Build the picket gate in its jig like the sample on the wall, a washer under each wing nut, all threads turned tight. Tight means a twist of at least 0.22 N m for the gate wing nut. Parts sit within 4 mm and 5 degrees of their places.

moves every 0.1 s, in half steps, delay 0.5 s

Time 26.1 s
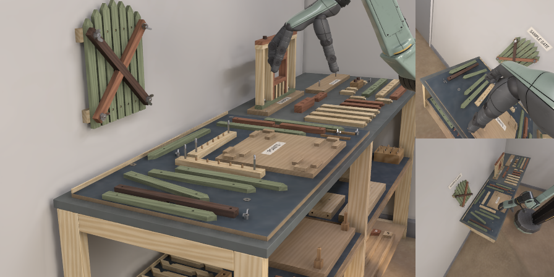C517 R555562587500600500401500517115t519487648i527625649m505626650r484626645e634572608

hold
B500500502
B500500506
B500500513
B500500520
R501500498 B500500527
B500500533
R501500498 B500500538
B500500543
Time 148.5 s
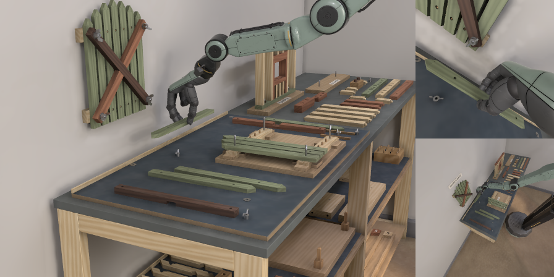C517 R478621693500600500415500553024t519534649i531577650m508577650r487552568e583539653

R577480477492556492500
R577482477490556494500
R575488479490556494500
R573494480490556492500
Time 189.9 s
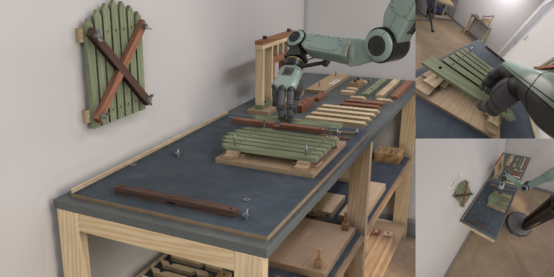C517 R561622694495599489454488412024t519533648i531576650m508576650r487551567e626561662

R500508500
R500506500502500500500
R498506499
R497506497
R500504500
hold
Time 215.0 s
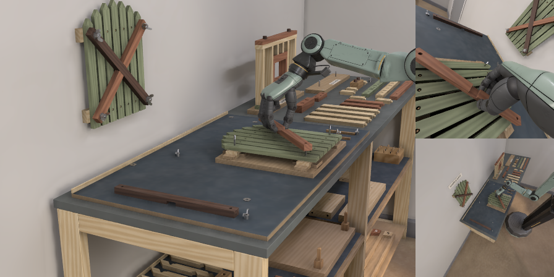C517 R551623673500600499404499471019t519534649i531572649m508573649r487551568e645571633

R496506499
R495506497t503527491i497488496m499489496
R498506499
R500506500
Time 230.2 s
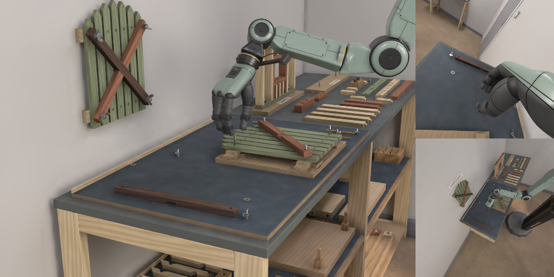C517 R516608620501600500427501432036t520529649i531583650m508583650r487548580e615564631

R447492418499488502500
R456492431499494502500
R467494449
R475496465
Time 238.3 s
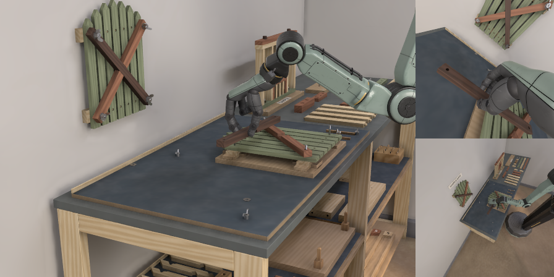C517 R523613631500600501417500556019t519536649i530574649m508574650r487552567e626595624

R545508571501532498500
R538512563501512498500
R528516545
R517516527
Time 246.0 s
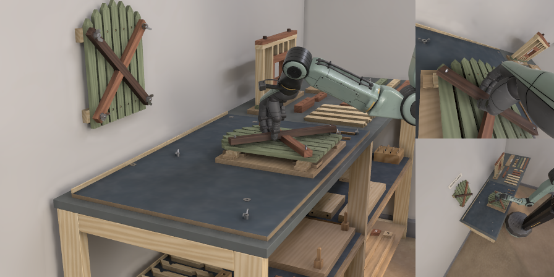C517 R544626664499600500471499596019t520535649i531573650m508573649r487552567e638598628

R500502502
R503502503
hold
R502502500
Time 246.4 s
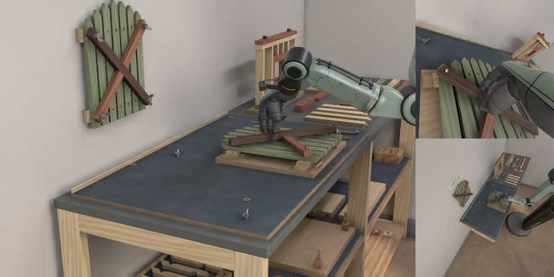C517 R544626664499600500472499596019t520535649i531574650m508574649r487552567e638598628

R502506500
R500508500
R500510500
R500512500
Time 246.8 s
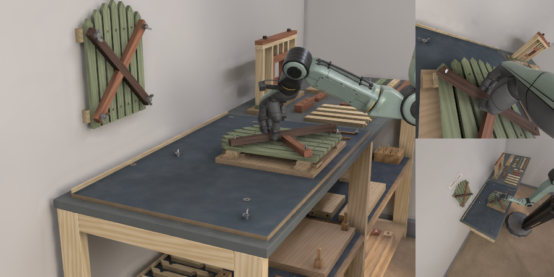C517 R544626664499600500471499596019t520535649i531574650m508573649r487552567e638598628

R500512500
hold
hold
R501506498500500502500
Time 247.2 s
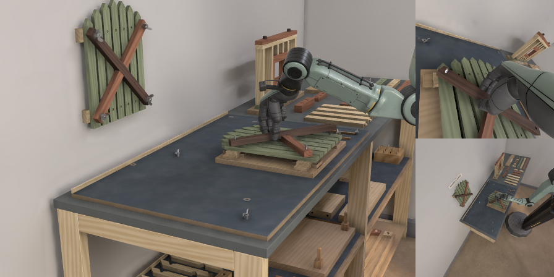C517 R544626664499600500471499596019t520535649i531574650m508573649r487552567e639598628

R501502498501500506500
R502498500504500507500
R504494499504500507500
R502496500501500506500
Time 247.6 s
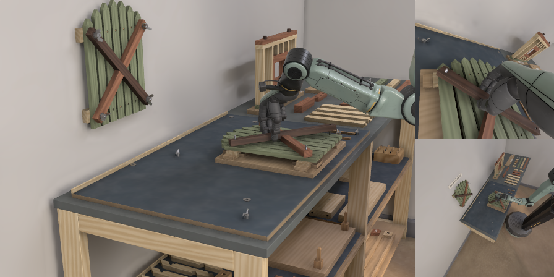C517 R544627664499600500471499596019t520535649i531574650m508573649r487552567e639598628

R499500502
R499502502
R500502498
R501502496
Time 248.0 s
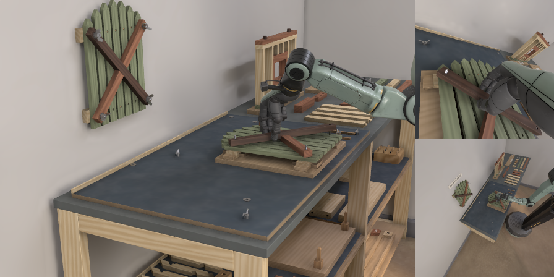C517 R544626664496600501472497596019t520535649i531574650m508573649r487552567e641598628

R503500497
hold
R500502502
R499502502
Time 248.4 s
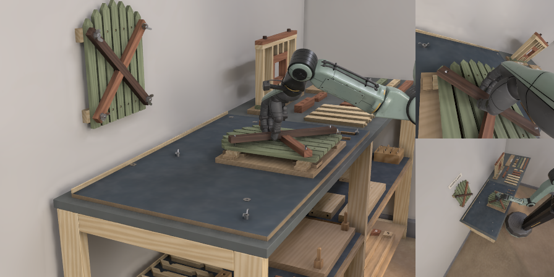C517 R544626664493600502472496596019t520535649i531574650m508573649r487552567e642598628

hold
R498502500
R500502498
R501502498i498488495m499488495
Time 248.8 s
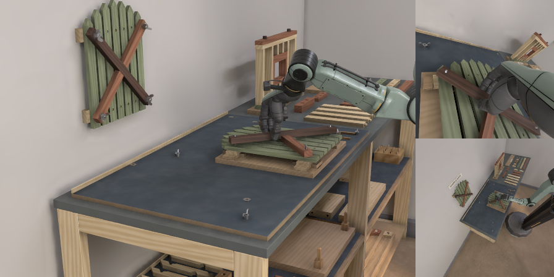C517 R544626664493600502472496596019t520535649i531574650m508574649r487552567e642598628

R503502497
R504502499
R502502501
R499502502
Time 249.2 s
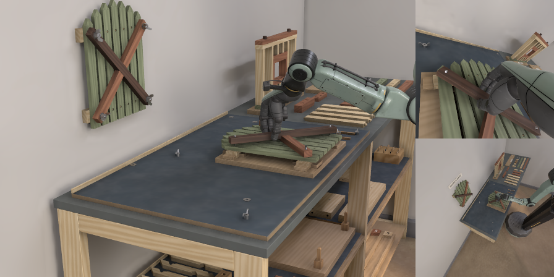C517 R544626664493600502472496596019t520535649i531574650m508573649r487552567e642598628

R497502503
R498504500
R498504499
R500506498
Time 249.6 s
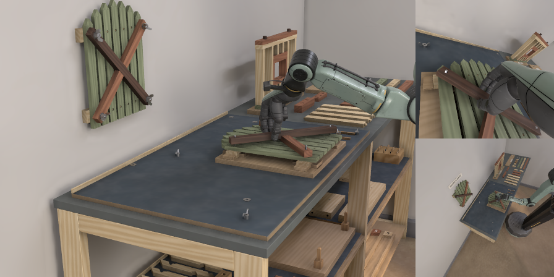C517 R545626664493600502472496596019t520535649i531574649m508574649r487552567e643598628

R500510500
R502510500
R502512500
hold
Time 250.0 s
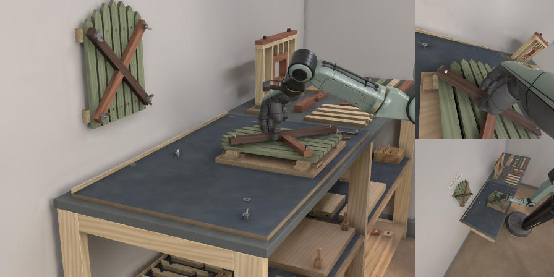C517 R544626664493600502472496596019t520535649i531574649m508573649r487552567e642598628

hold
hold
Rt501513497i499494498m499494498
Rt500499500i500499500m500499500
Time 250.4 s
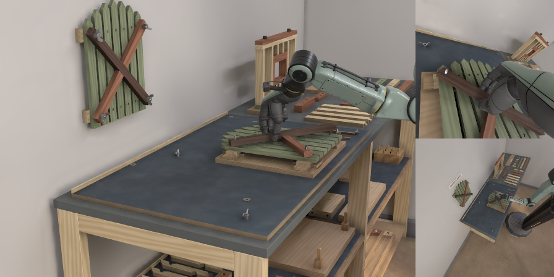C517 R544627664493600502472496596019t520535648i531574649m508573649r487552567e642598628

Ri500501500m500501500
R500510500
Rt500500499i500501500m500501500
Rt500499500i500501500
Rt500495500i500505500m500505500r500500501
R500504500t500494501i500507500m500507500r500498505
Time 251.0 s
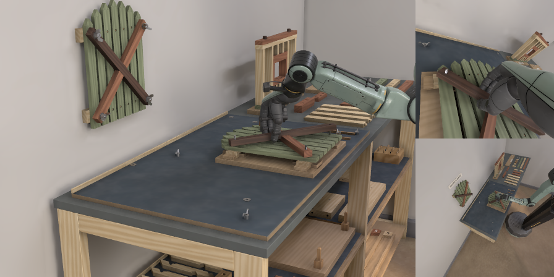C517 R544627664493600502472496596020t520535649i531574649m508574649r487552567e642598628

Ri500506500m500507500r500499506
Rt500494501m500503501r500499506
Rt500494501r500499506
Rt500494501r500498505
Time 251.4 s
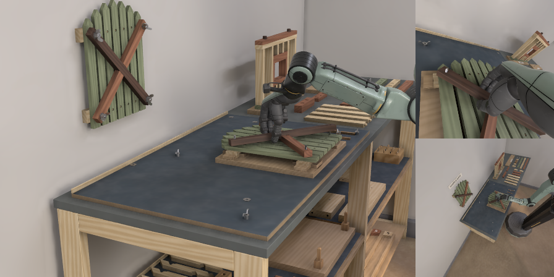C517 R544628664493600502472496596023t520533648i531576649m508576649r487552567e643598628

Rt500494501r500498505
hold
hold
R500502500
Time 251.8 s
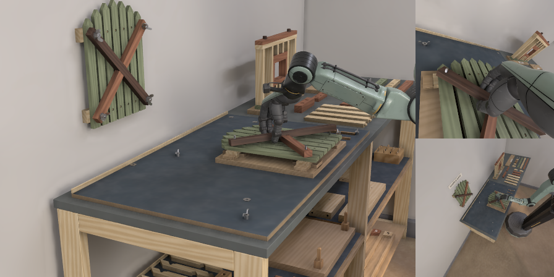C517 R544628664493600502472496596032t520531648i531583649m508583649r487551573e643598628

R500498500
R500494500
R500490500t499500500
Rt500503500
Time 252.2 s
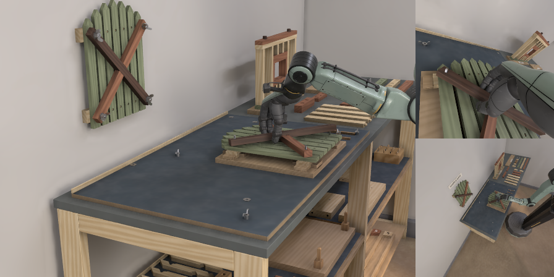C517 R544628664493600502472496596035t520528649i531583649m508583650r487548580e643598628

Rt500504500
hold
hold
Rt500503500m500498500
Rt500506500i500497501m500494500
